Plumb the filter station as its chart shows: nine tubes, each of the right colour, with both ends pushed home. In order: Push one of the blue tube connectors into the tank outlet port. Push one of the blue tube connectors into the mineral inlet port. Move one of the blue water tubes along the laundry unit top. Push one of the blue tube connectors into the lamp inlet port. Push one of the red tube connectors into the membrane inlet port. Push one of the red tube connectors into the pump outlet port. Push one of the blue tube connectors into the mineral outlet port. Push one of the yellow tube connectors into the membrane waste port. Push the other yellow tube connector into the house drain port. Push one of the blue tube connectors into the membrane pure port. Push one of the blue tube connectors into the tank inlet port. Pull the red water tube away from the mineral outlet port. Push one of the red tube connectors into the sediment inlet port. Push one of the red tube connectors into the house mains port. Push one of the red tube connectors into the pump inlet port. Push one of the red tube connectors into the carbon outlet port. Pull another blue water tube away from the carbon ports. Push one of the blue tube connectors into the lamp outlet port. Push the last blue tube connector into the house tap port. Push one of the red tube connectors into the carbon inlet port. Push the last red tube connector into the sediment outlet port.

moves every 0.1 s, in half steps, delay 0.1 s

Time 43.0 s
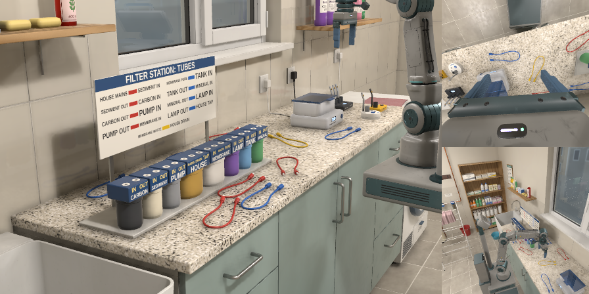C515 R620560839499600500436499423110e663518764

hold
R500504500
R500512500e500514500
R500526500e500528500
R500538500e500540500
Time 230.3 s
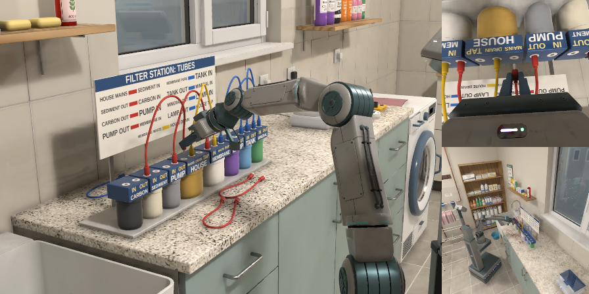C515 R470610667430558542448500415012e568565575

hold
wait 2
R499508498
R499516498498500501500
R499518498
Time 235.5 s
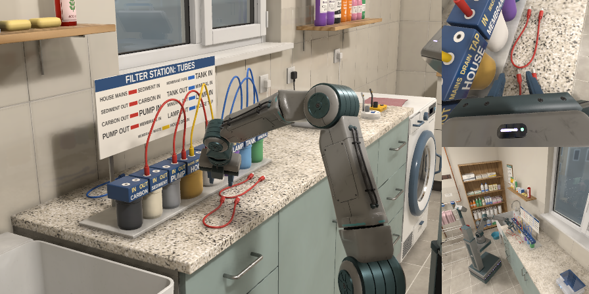C515 R497639665502577564597514481044e559565573

R504522503509486483500
hold
hold
R500500500500500500500
R500502500502500499479
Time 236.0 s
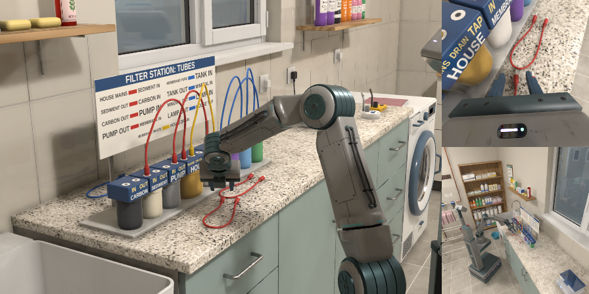C515 R498643665504571570600500493044e557566573

R501508497511504499500
R501512497520510498500
R498516497523510496500
R497518499521508497500
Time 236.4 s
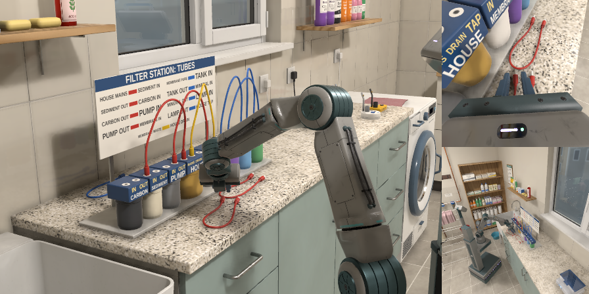C515 R498644665507566575600500490023e555566572

R498522501513506499500
R500524500
R501524502
R501518502
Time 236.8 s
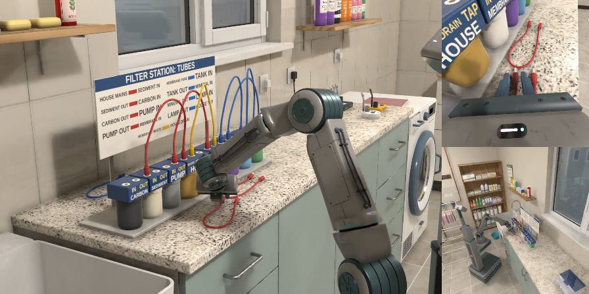C515 R498649665512558581599500486023e551568574

hold
R500504500
hold
R500500500500500500476
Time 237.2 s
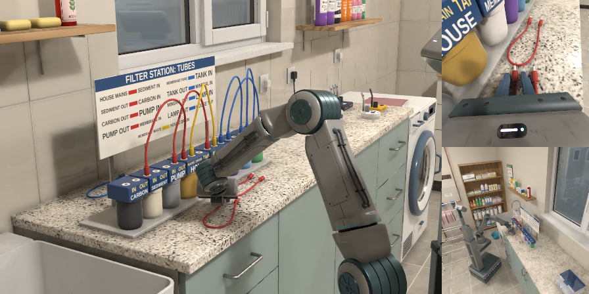C515 R498651665512558581599500486023e550568575

hold
hold
hold
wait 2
R500466500
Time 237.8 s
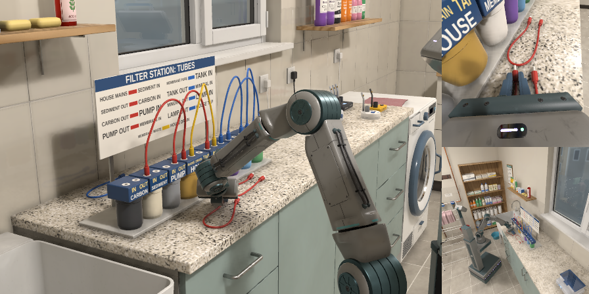C515 R498651665512558581599500486012e550568575

R500430500496502500500
R502400499481512504500e528486484
R501392497464524506500
R506390485454536512500
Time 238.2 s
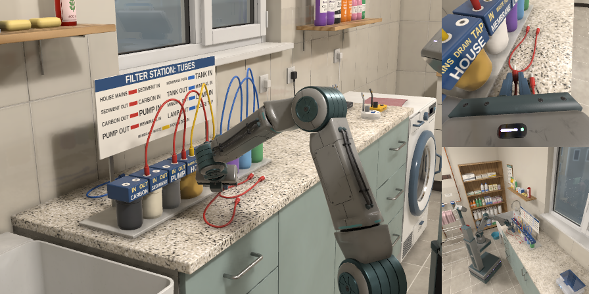C515 R498639665514562577598500482012e553566571

R508392470450542517500
R512398464450544521500
R513406461449544524500
R512416459453546526500
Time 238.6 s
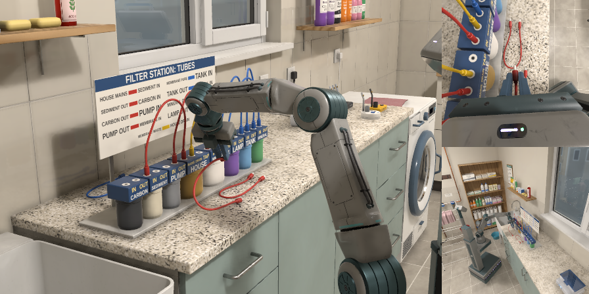C515 R499616660522586546590501456012e553568576

R510426460455546530500
R507438459459548534500
R506450458461548538500
R502466455465548540500
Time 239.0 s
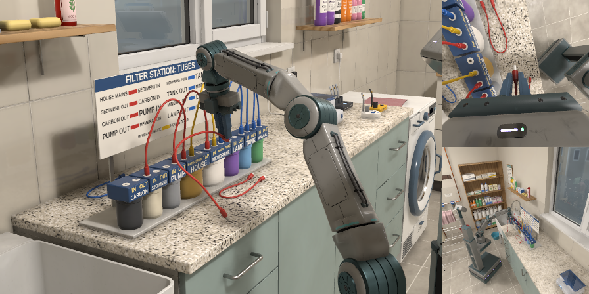C515 R501600651510599511571501430012e550574584

R498482455468548541500
R489494456473550542500e578460468
R480500456478550547500e582452445
R469508460483552548500
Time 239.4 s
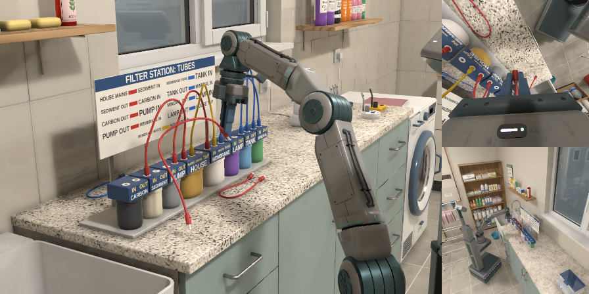C515 R500595642480598490544500410012e560570582

R456512467487552546500
R447516479491554546500
R441520492497556543500
R432526506501560534500
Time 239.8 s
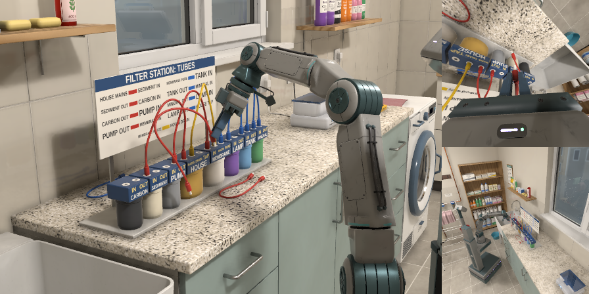C515 R491597635446584495509500400012e571561566

R423532518504562523500
R421536526504560511500
R423534530503554505500
R426532532501538502500
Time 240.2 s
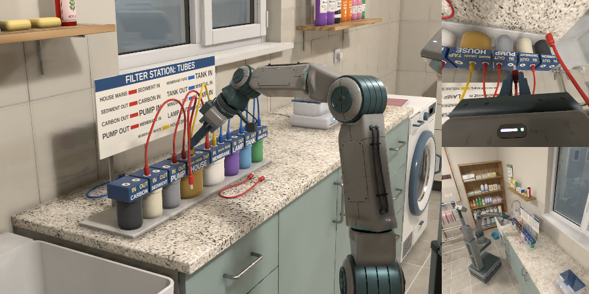C515 R478602638434573519472499404012e569558557

R433530535501524502500
R445528533500512500500
R456520524
R476510514
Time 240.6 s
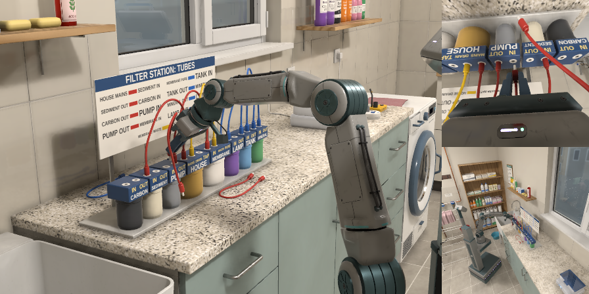C515 R463608644440572534449499414012e561562564

hold
hold
hold
R500502500
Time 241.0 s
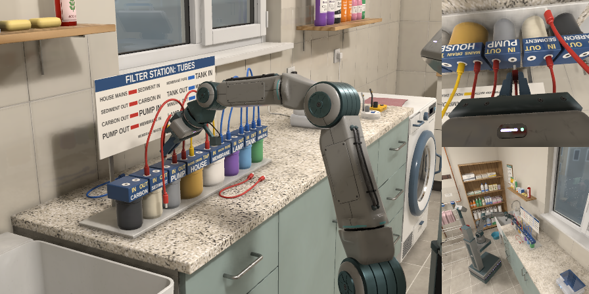C515 R459610647441572535449499414012e559563567

hold
hold
hold
hold
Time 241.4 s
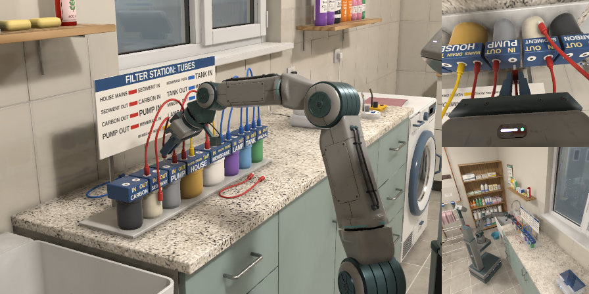C515 R459610647441572535449499414012e559563567

hold
R503508501502500503500
R506514503504502507500
R506516503
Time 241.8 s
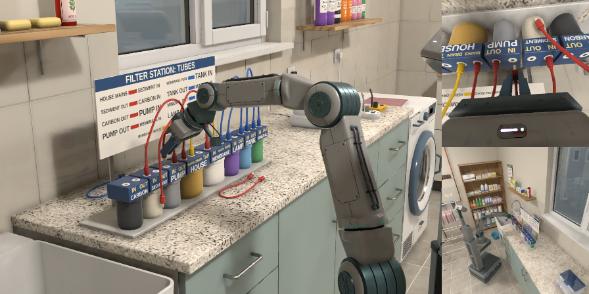C515 R459610647440572535449499414012e559563567

R503514501
R500514500
R500516500
R500520500
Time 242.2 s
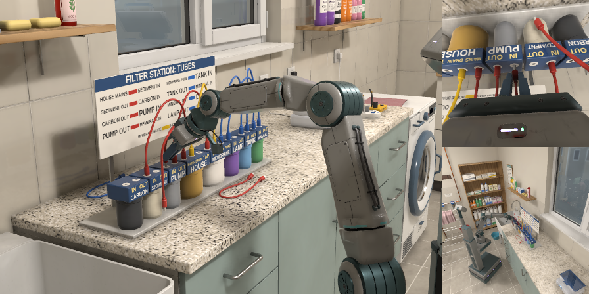C515 R460614647439570537448499415012e560563567

R499526498
R499526498
R499528498
hold
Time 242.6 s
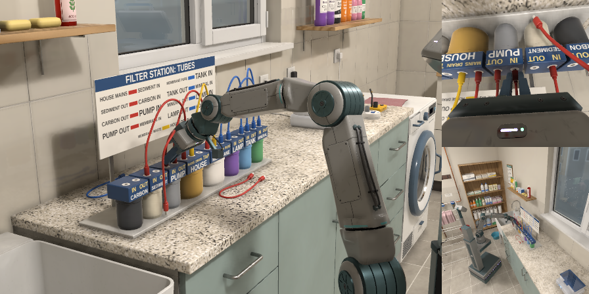C515 R460616647438569538448500415012e560562567

hold
R500508500
R500498500
R500496500
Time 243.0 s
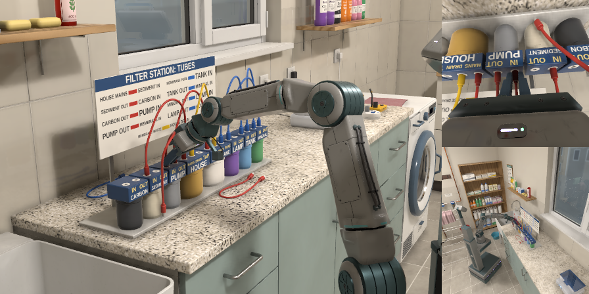C515 R460617647438569538448500415012e560563567

hold
R499496498
hold
hold
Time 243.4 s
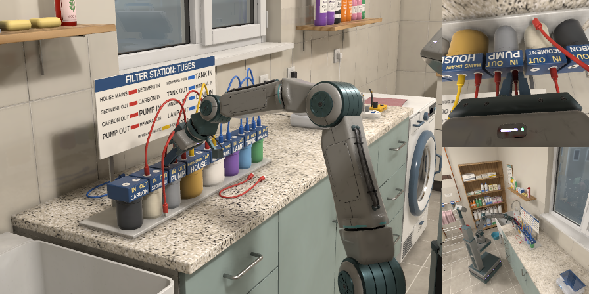C515 R460617647439570537448499415012e560563567

hold
hold
R499496498501500502517
hold
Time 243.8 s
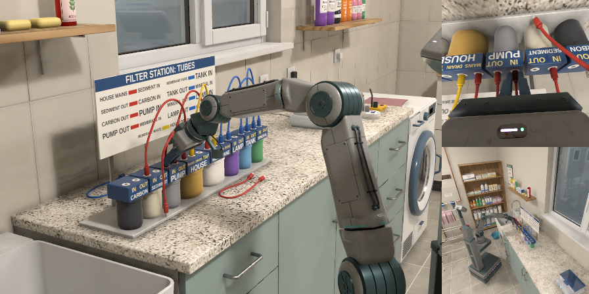C515 R460617647439570537448499415012e560563567

hold
hold
R506502499
R532498480
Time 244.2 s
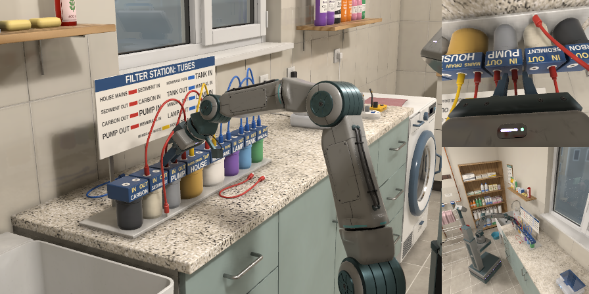C515 R460617647439570537448499415029e560563567

R561494461
R576496444
R575508437499498498540
R564526430499498498540
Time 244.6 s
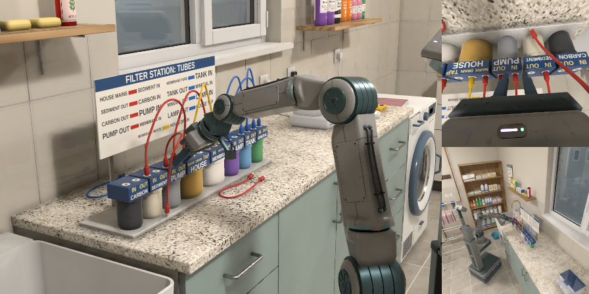C515 R468616642439569537448499415029e566558556

R548542425498500497540
R526554433498500497540
R512558448498500497533
R496550468
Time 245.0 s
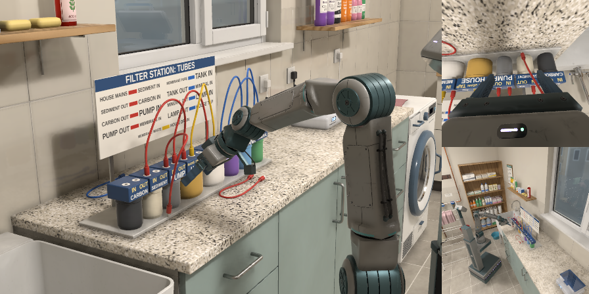C515 R480624626439570537448500415107e569555540

R487538484
R488522495499500498500
hold
hold
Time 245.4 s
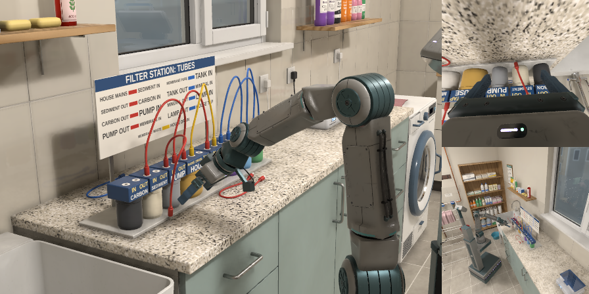C515 R479632621440572536448500415110e569555541

hold
hold
hold
hold
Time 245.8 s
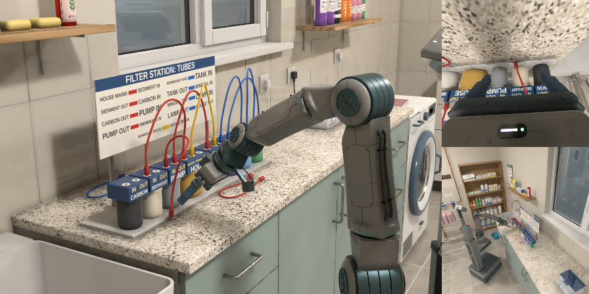C515 R479632621441572536448500415110e569555541

hold
hold
hold
hold
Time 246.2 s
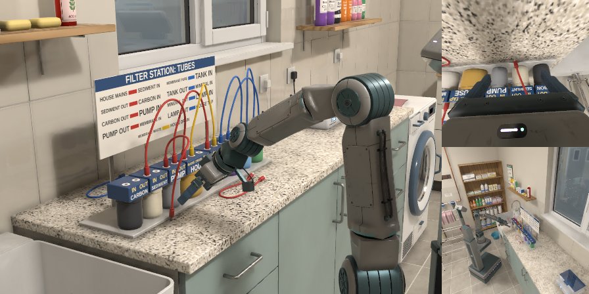C515 R479632621441572536448500415110e569555541

R494530510508490498460
R486558519516480496460
R475570525519476494460e501514589
R468562525518478495500e500520594
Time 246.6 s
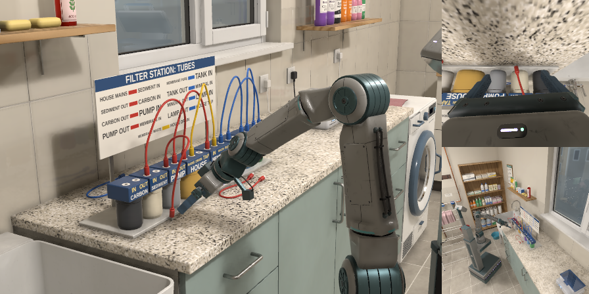C515 R477640624439571536456507410110e568556547

R461542524514482497500
R453526522510486497500
R457510517505492497460
R465502511502498499462
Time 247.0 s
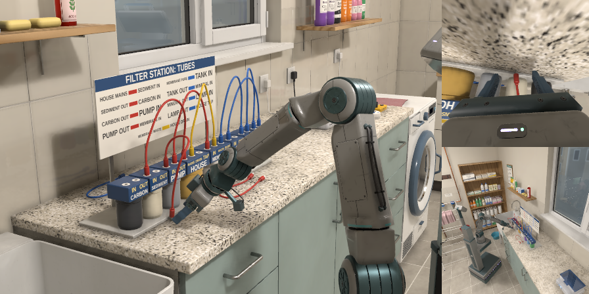C515 R468648629437569535468517407062e566560563

R473496508
R479496507
R489498504
hold
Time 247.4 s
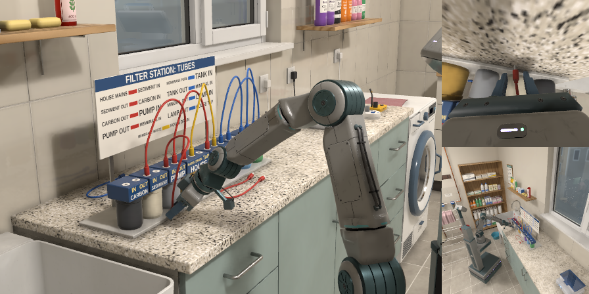C515 R463648631437569535468517407034e560562565

hold
R500498500500500500466
hold
R500500500
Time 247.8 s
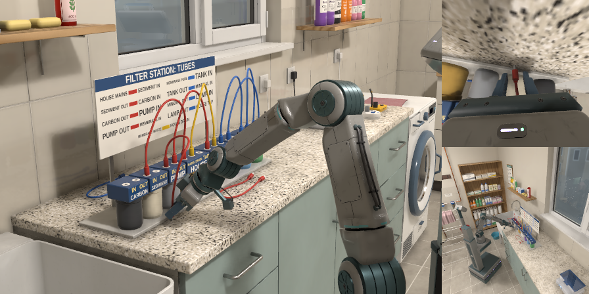C515 R463648631437569535468517407032e560562565

hold
hold
hold
R514472492
R523442485497502499500
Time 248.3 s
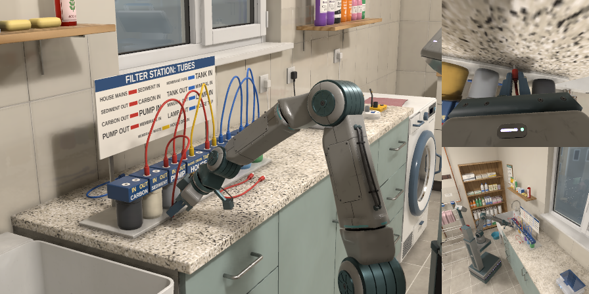C515 R463647631437569535468517407012e560562565

R519412476494506497500
R498400471490510494500
R481394470487514493500
R471396468485516494500
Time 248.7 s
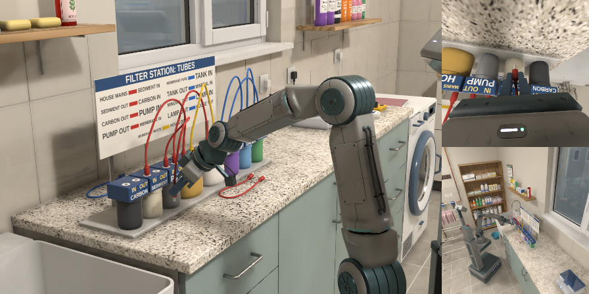C515 R465629625440573534464513408012e562558552

R452406467483516494500
R436418467483516494500
R425450480483518494500
R424482495485516494500
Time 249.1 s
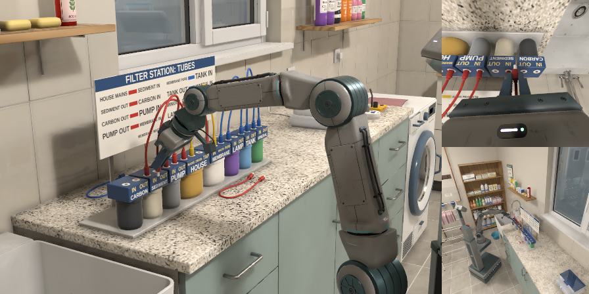C515 R456611619447579532455505411012e559558550

R432504510491508496500
R449510515
R474506510
hold
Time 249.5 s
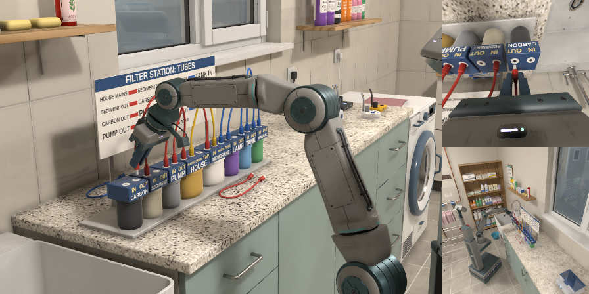C515 R442610620452583529449500414012e547563558

hold
hold
hold
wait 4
R500508500500502500500
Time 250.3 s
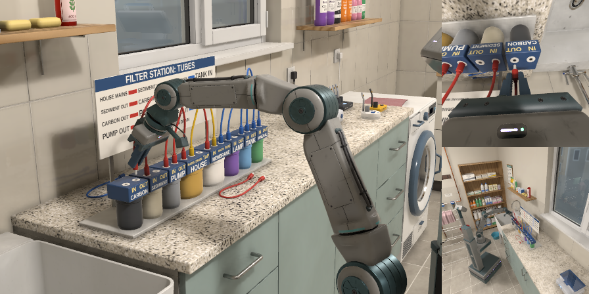C515 R441610620451582529449500414012e546563559

R500516500498502501500
R499518498e504502507
R500514500
R501514502
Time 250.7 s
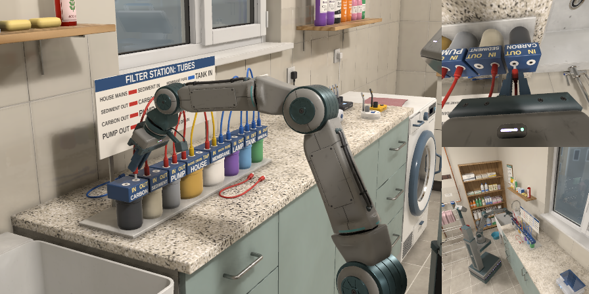C515 R441613620451582529448500414012e546563559

R500518500
R500522500
R499524498
R499524498
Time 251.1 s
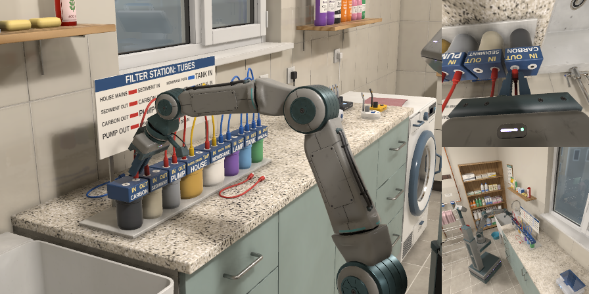C515 R441616620451582530448500414012e546563560

R499526498
R500524500
R500516500
R500508500
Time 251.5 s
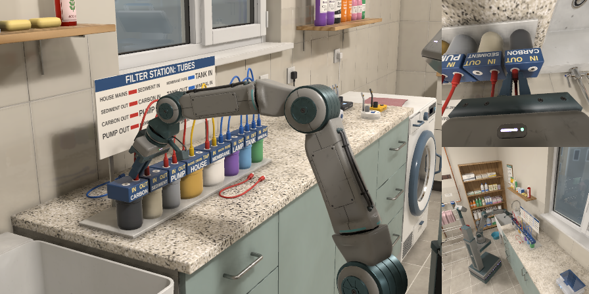C515 R441617620450581530448500415012e547563559

R500500500
R499498498
hold
hold
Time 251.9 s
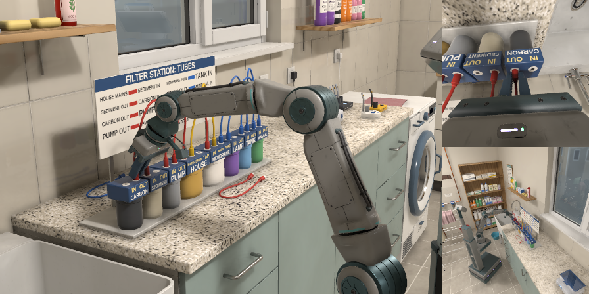C515 R441617620451582529448500415012e546564560

R499498498500500500517
hold
R500500500
hold
hold
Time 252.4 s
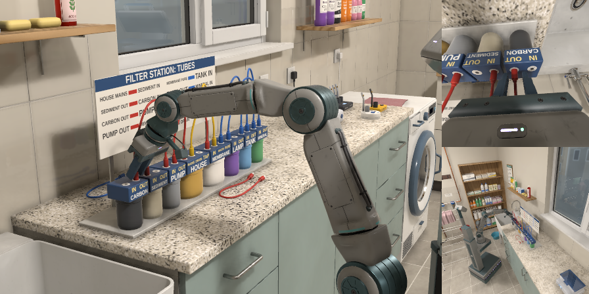C515 R441617620451582529448500414029e546564560

hold
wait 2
R529494482
R557486463500500500510
R573480446
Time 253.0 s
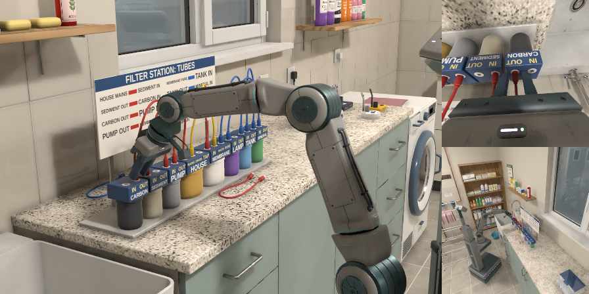C515 R445617618451582529448500415029e548563558

R568488437
R558494424
R549498415
R537502411
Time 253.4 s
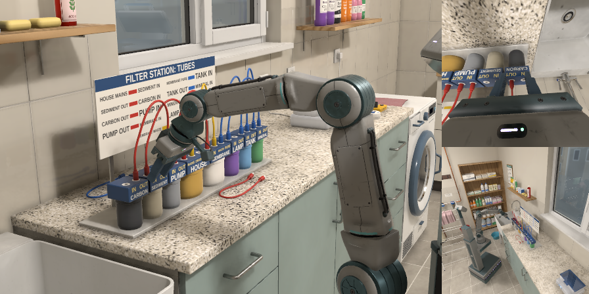C515 R459614603451582529448500415039e561557544

R528506406
R523506405
R517508403
R510508403
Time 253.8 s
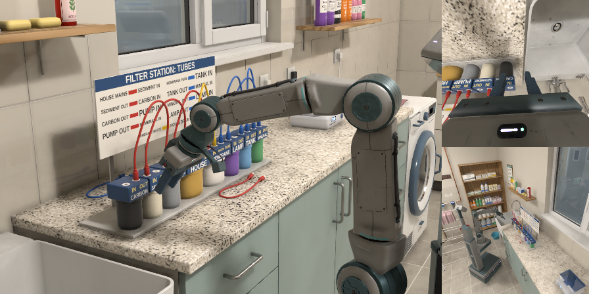C515 R464615584451582530448500415039e571555531

R504506401
R498506402
R494508403e512502473
R489506407
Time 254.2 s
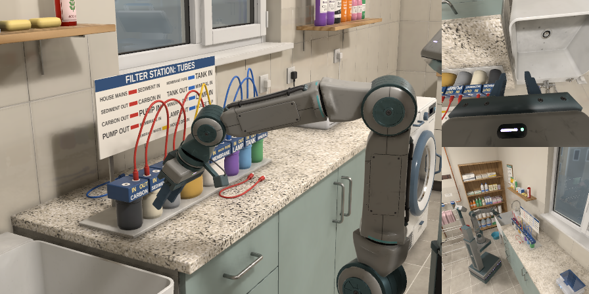C515 R465617566451582529448500415039e577555524

R490506416
R492504436
R493502454
R493502463
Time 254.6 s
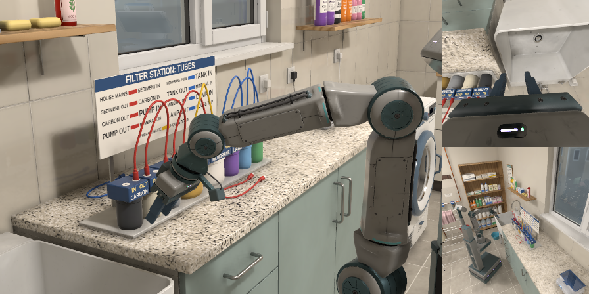C515 R463618547452582530448500415039e578555521

R494504464
R497502465
R496502468
R495502480
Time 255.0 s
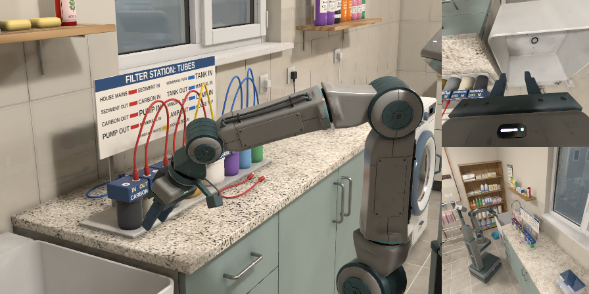C515 R462619540452583530448500415039e577555521

R498500492
hold
hold
hold
